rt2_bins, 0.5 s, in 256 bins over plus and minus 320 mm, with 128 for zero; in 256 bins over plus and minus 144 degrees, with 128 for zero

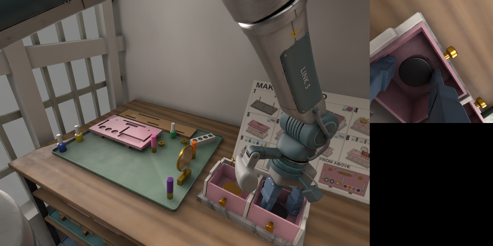R 525 -356 49, -7 7 -100, -60 79 10, 59. Base. Camera 117 -345 483, 75 44 -49, 52 -85 4

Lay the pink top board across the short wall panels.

0 129 131 147 128 128 128 158 128 128 128
